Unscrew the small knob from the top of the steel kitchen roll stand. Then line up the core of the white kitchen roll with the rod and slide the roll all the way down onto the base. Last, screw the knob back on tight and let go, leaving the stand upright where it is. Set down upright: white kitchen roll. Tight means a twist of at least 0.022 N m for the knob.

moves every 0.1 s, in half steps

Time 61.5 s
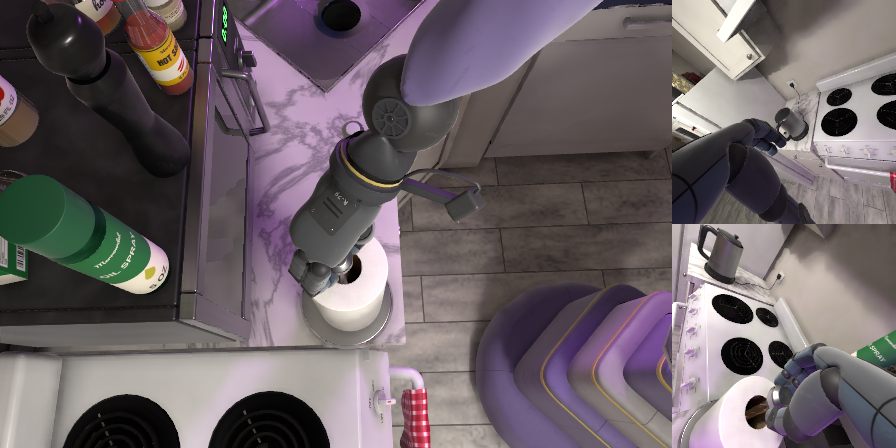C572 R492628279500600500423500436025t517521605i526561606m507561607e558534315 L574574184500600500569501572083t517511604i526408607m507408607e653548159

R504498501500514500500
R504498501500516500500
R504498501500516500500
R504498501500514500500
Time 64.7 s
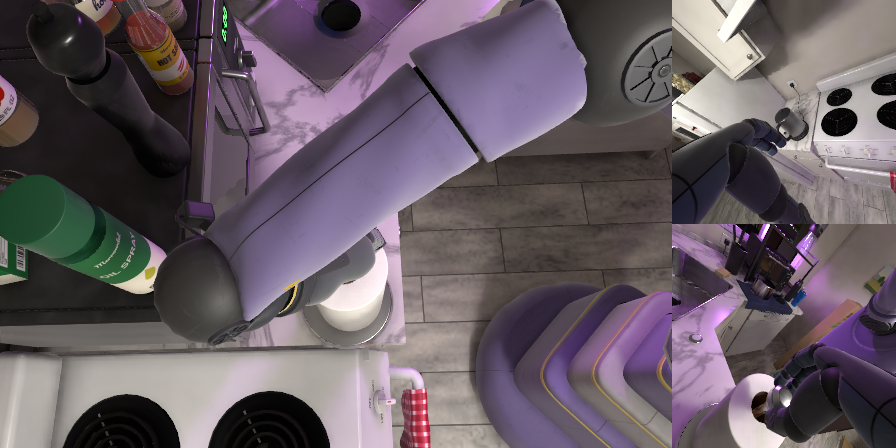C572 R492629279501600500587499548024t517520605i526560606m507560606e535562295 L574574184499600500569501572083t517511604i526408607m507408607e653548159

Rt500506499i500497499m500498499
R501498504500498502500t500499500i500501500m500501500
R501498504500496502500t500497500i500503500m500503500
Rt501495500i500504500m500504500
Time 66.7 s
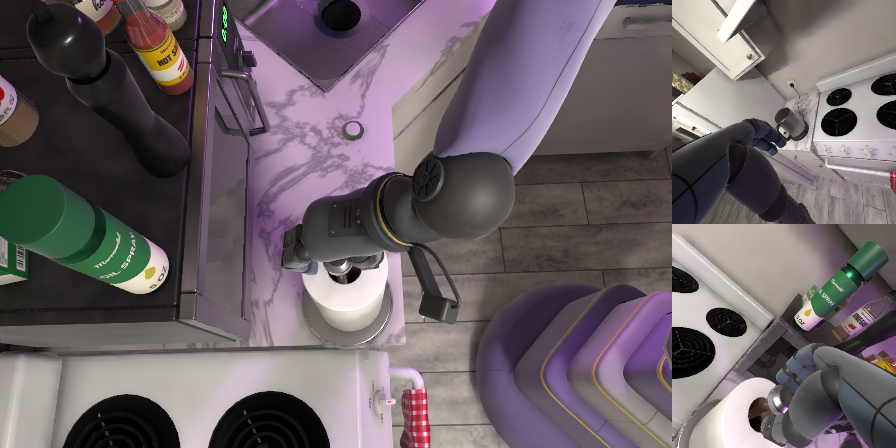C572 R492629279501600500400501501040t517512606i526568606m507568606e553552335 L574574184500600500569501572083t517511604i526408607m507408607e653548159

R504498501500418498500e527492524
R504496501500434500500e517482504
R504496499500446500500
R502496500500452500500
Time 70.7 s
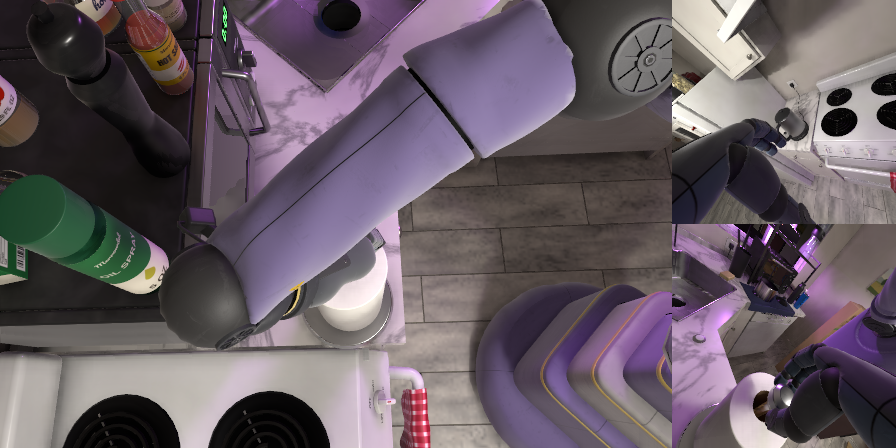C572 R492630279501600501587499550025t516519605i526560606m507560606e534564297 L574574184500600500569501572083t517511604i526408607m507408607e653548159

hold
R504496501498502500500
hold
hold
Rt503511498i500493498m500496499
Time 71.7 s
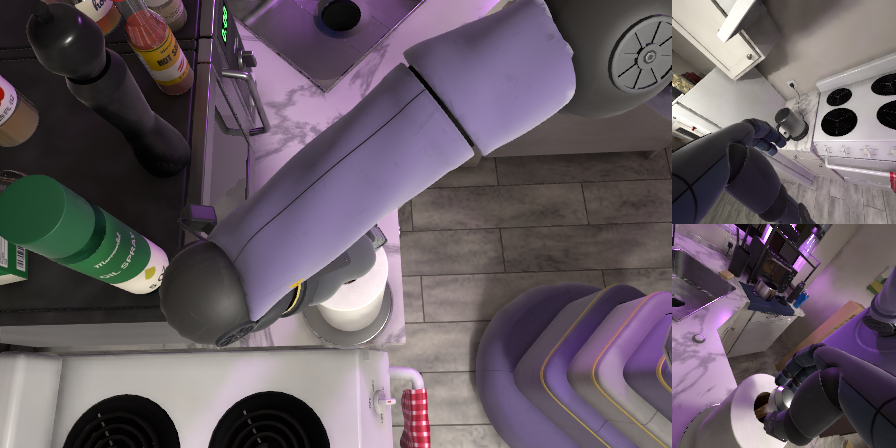C572 R492630280501600501586499550031t516516606i526562606m507562606e534564297 L574574184500600500569501572083t517511604i526408607m507408607e653548159

R504496499498452500500t501495500m500506500
R503494497498412499500t501498500m500503500
R503494497500394498500
R504496499500390498500
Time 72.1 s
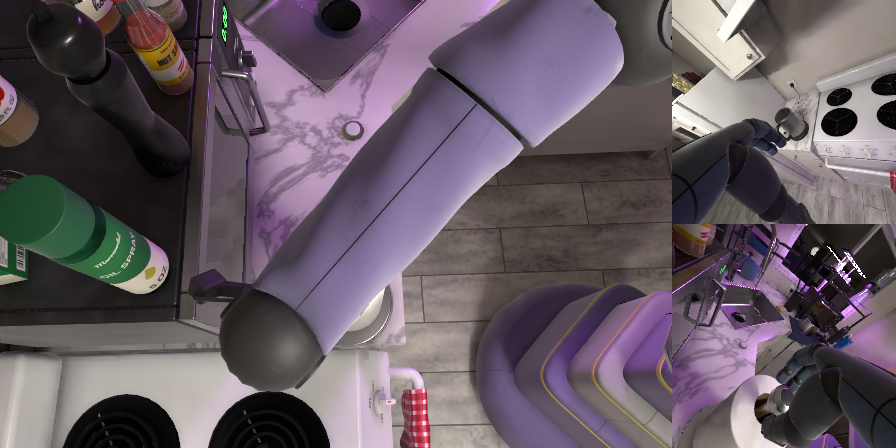C572 R492630279501600500539499592040t517512606i526568606m507568606e536558299 L574574184500600500569501572083t517511604i526408607m507408607e653548159

R504496501500390498500
R502496501500390500500
R502496500498392500500
R504496499500392498500
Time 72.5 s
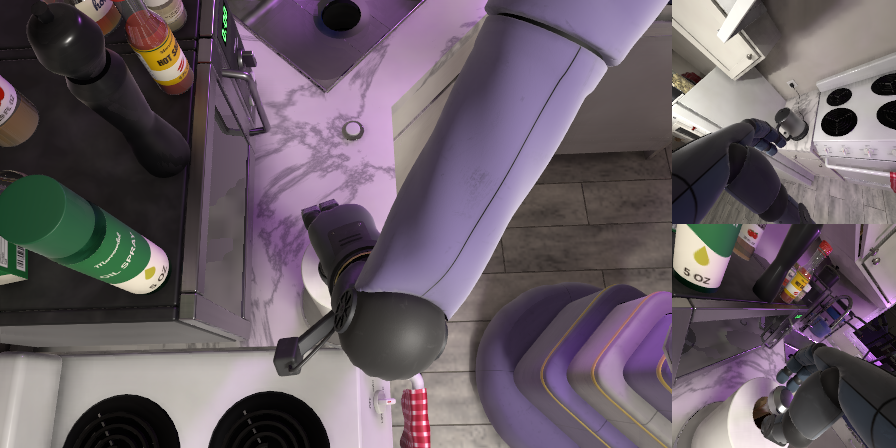C572 R492630280500600500459500591040t517512606i526568606m507568606e542552310 L574574184500600500569501572083t517511604i526408607m507408607e653548159

R506496499500392498500
R504496499500392500500
R504498499500390500500
R504498499500392498500
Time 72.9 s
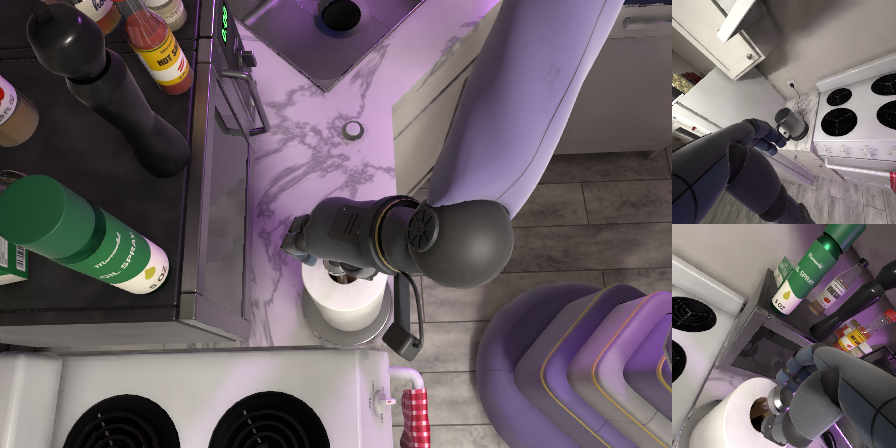C572 R492630280500600500409500542040t517512606i526568606m507568606e549554329 L574574184500600500569501572083t517511604i526408607m507408607e653548159

R504496499500400498500
R504496499500408500500e535498543
R504496499500420500500e527482518
R504496501500436500500
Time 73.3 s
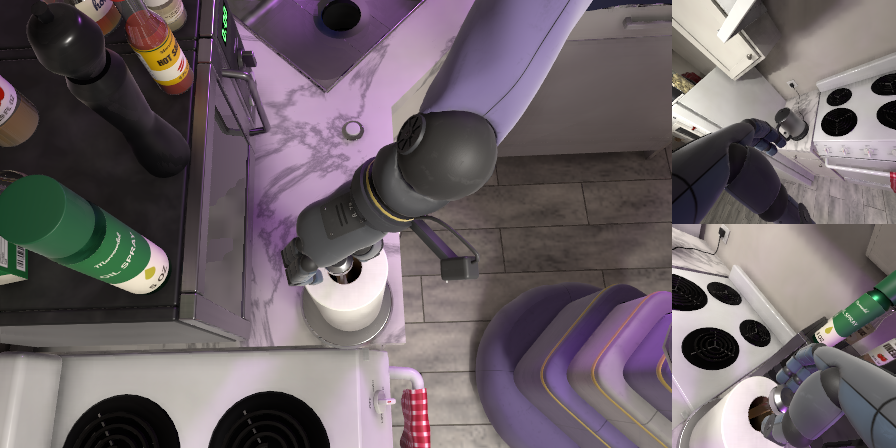C572 R492630279501600501405501470040t517512606i526568606m507568606e556554340 L574574184500600500569501572083t517511604i526408607m507408607e653548159

R504496501500446500500
R502496501500450500500
R502496501500456500500
R502498500500472500500
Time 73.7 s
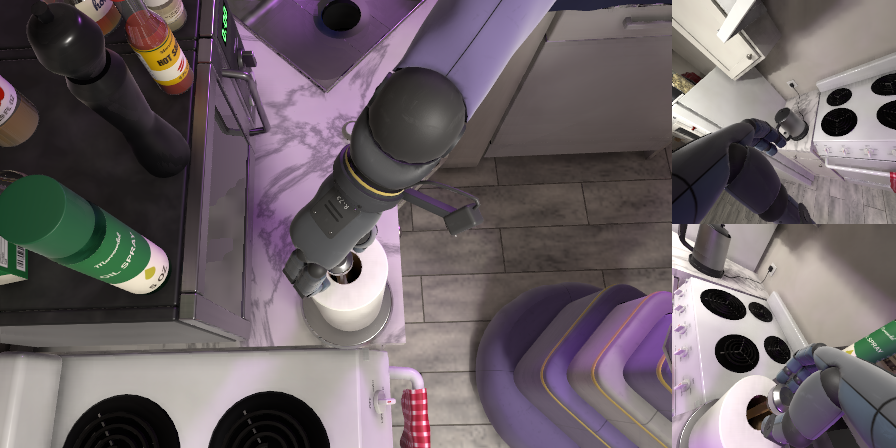C572 R492630279501600500420501440040t517512606i526568606m507568606e558556343 L574574184500600500569501572083t517511604i526408607m507408607e653548159

hold
hold
hold
Rt500506500i500493500m500493500
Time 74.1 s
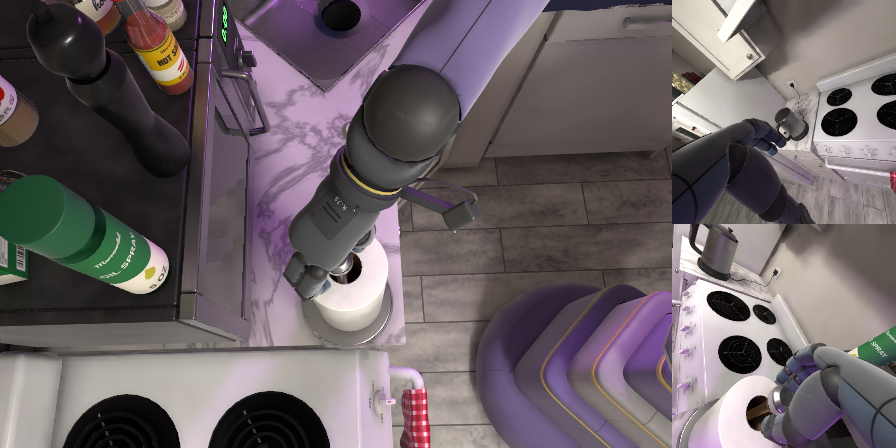C572 R492630279501600501422501438040t517512606i526568606m507568606e557557343 L574574184499600500569501572083t517511604i526408607m507408607e653548159

R504496501i500490500m500490500
R504496501500502500500i500495500m500495500
Rt500504500i500495500m500495500
R504496501500502500500t501500500i500499500m500499500e499506502
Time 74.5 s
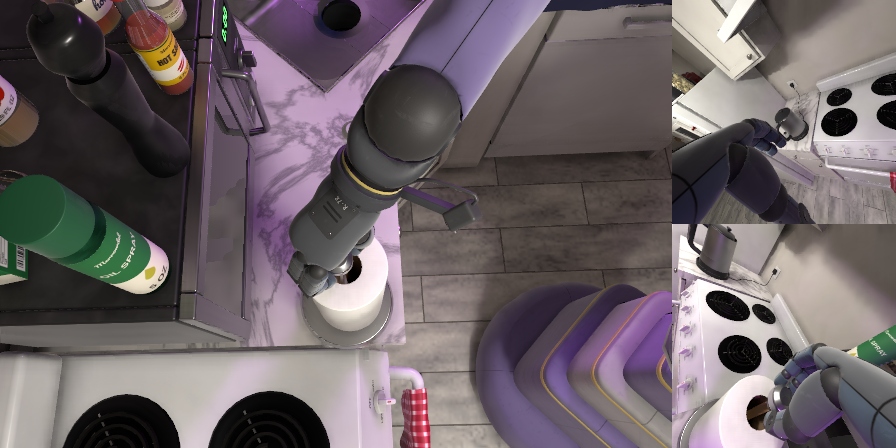C572 R492630279501600501421501439027t517517606i526560607m507560607e557557343 L574574184500600500569501572083t517511604i526408607m507408607e653548159

R504496501500506500500t501505499i500495499m500498499
R504498501500524500500t501511498i500492498m500496499e498486490
R504498501500540502500t501515497i500490497m500495499e496480484
R504496499500548502500m500495499
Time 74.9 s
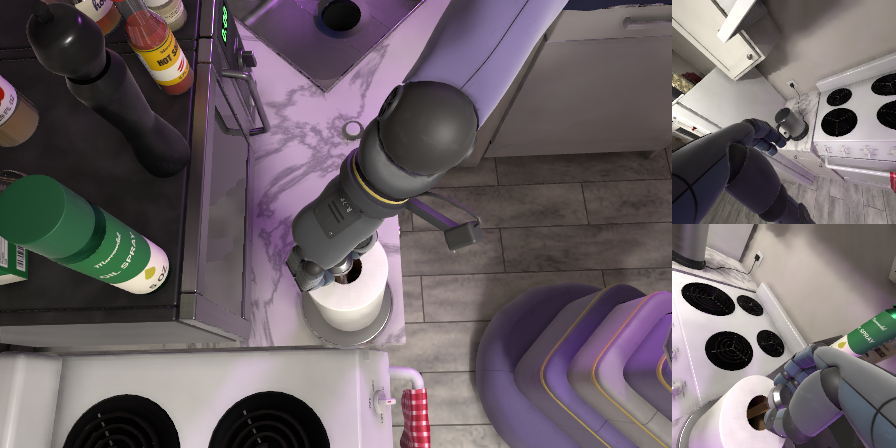C572 R492630279500600501410501456024t517519605i526559606m507559606e557555342 L574574184499600500569501572083t517511604i526408607m507408607e653548159

R504496499500550500500t501514496i500489496m500493498
R504496499498560500500t501514497
R504496499499574502500
R504496499500584502500e466506461
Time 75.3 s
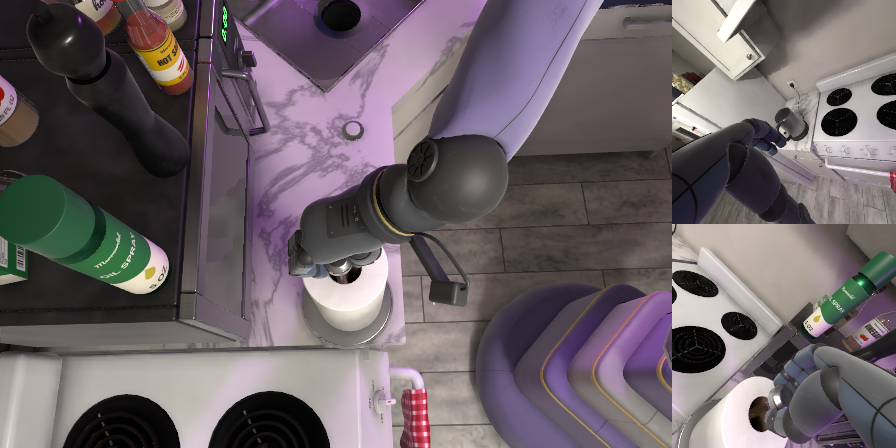C572 R492630279501600500400501503024t517519605i526559606m507559606e554555338 L574574184500600500569501572083t517511604i526408607m507408607e653548159

R504496499500596502500
R502496500500606502500e454492421
R502496500500610502500
R504496499500610502500
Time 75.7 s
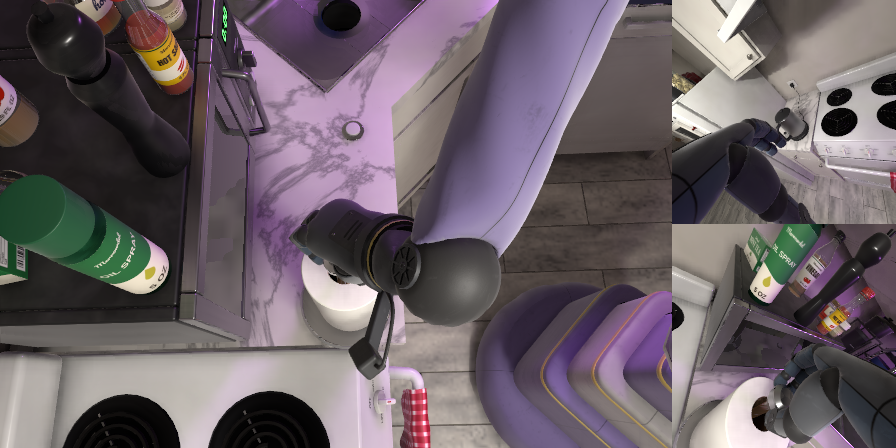C572 R492630279501600501431500572024t516519605i526558606m507558606e545553323 L574574184499600500569501572083t517511604i526408607m507408607e653548159

R502496500500610502500
R502496500500610502500
R502496500500610502500
R502496500500610502500
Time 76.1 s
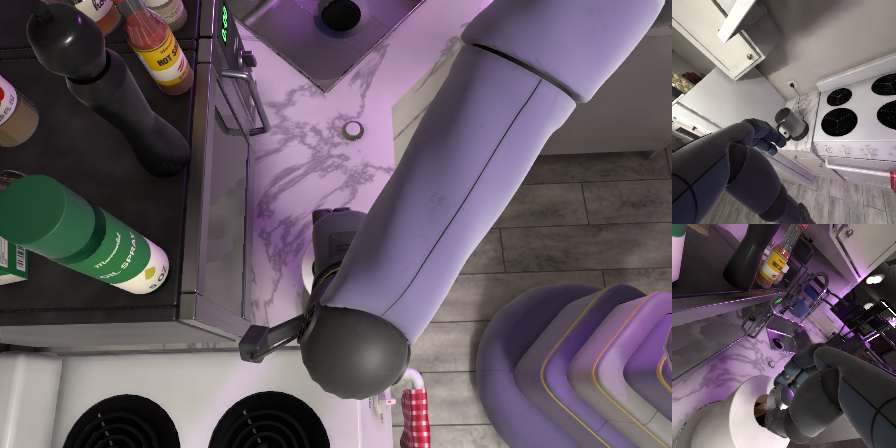C572 R492630279501600501505499600024t516519605i526558606m507558606e539554305 L574574184499600500569501572083t517511604i526408607m507408607e653548159

R502496501499610502500
R502496501499612504500
R502496500501612504500
R502496500500602502500
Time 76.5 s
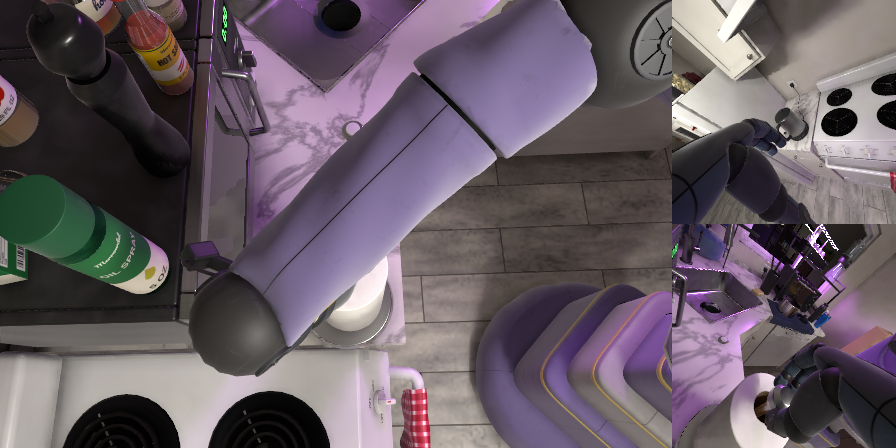C572 R492630279500600501570499572024t516519605i526558606m507558606e535562297 L574574184499600500569501572083t517511604i526408607m507408607e653548159

R502496500500564500500
R500496502498524500500
hold
hold
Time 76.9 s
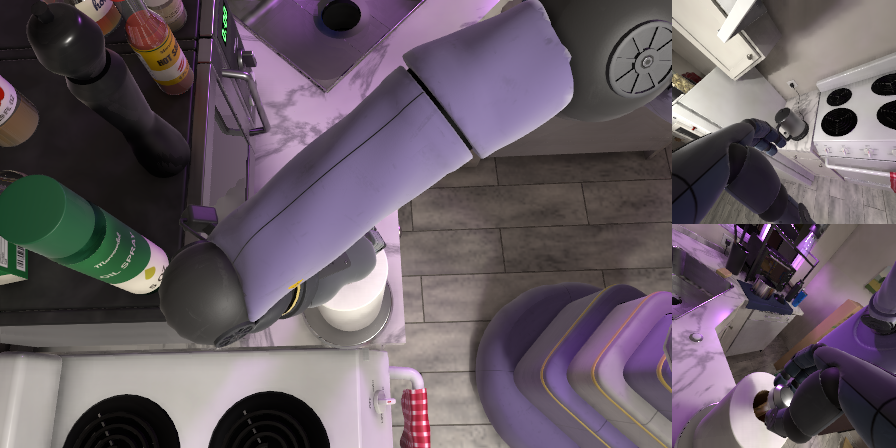C572 R492630279501600500587499549024t516519605i526558606m507559606e534565297 L574574184499600500569501572083t517511604i526408607m507408607e653548159

Rt501511498i500492498m500496499
R502496500500498502500t500504499i500497499m500499499
Rt500499500i500501500m500501500
Rt500496500i500503500m500503500
R502496501500498500500t500495500i500504500m500504500
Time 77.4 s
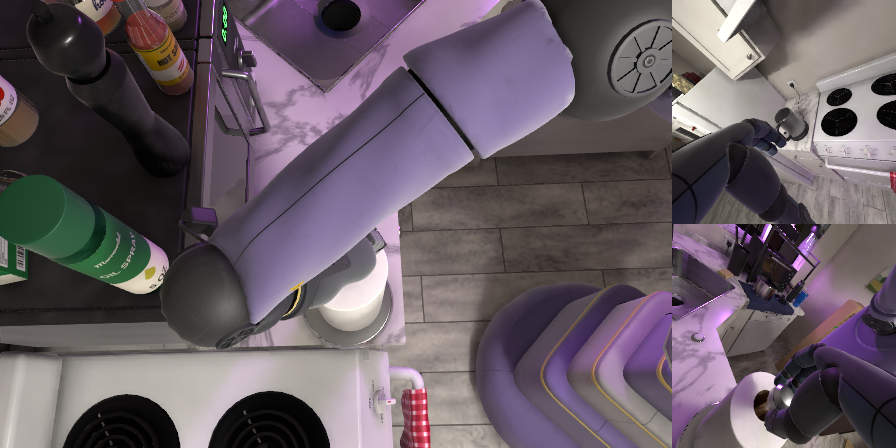C572 R492630279501600500587499550028t516518605i526561607m507561607e534564297 L574574184500600500569501572083t517511604i526408607m507408607e653548159

R502496501500488500500t500492500i500508500m500508500
R504496501500452500500t500496500m500508499
R504496501498414500500i500504500m500505500
R504494499498394499500m500501500
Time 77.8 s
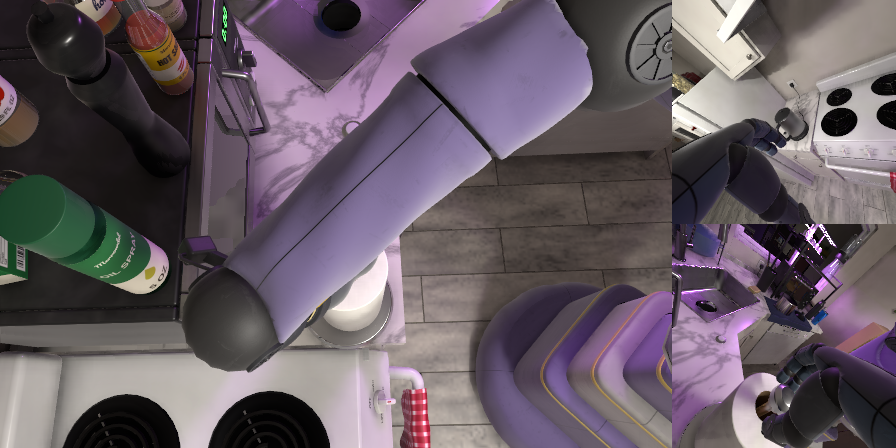C572 R492631279500600500565500576041t516512605i526569607m507569607e535561297 L574574184500600500569501572083t517511604i526408607m507408607e653548159

R504494499500390498500i500499500m500499500
R504496501500390498500
R504498501500390498500e520478557
R504496501500392500500
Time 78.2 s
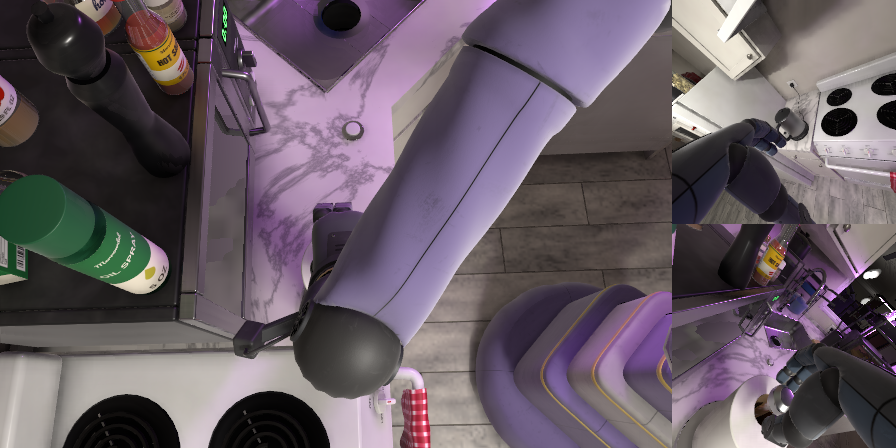C572 R492630279501600500489500599040t516512605i526568607m507568607e540553306 L574574184500600500569501572083t517511604i526408607m507408607e653548159

R504496499500390500500
R504496499500392500500
R504498501500392498500
R504498501500392498500
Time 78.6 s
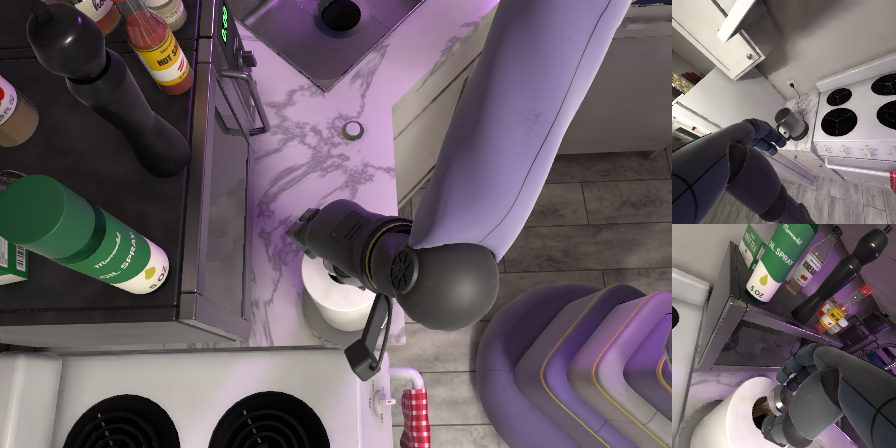C572 R492630279501600500420500560040t516512605i526568607m507568607e546554325 L574574184500600500569501572083t517511604i526408607m507408607e653548159

R504496499500396500500
R504496499500402500500
R506496499500408500500
R504496501500418498500e528480520
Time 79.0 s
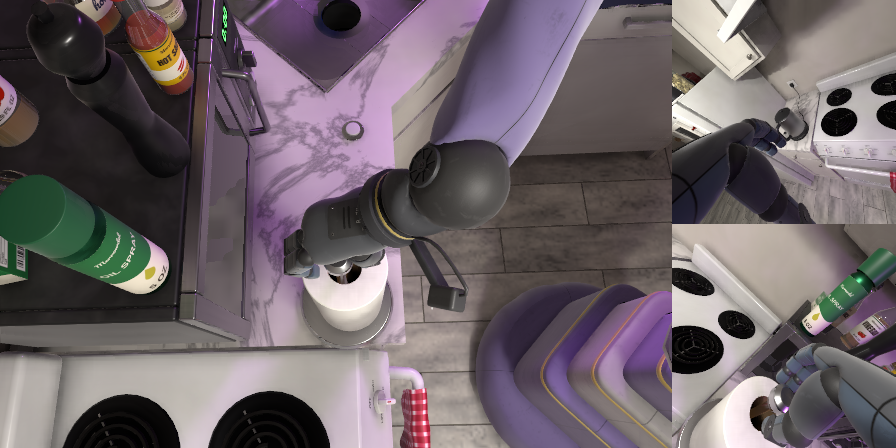C572 R492630279501600500400501490040t516512605i526568607m507568607e554557340 L574574184500600500569501572083t517511604i526408607m507408607e653548159

R504496501500434498500
R502496501500446500500
R502498501500450500500
R502496501498454500500
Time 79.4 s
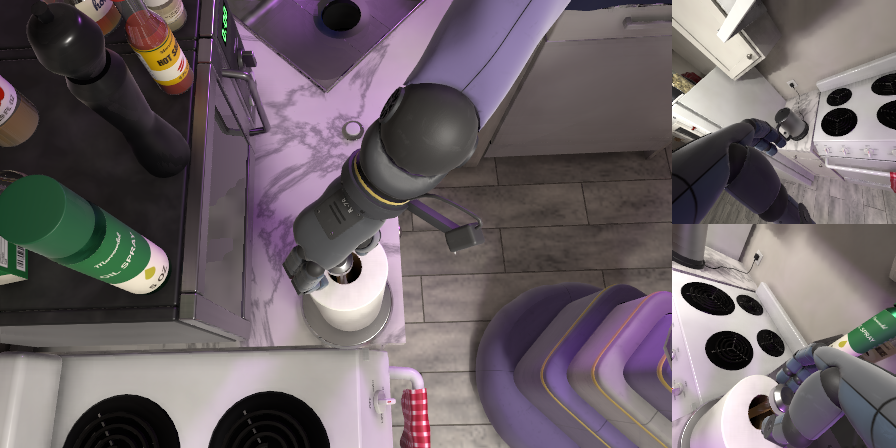C572 R492630279501600501412501453040t516512605i526568607m507568607e557555342 L574574184500600500569501572083t517511604i526408607m507408607e653548159

R504496499498470500500e499532519
R504496499
hold
R504496501502500501500
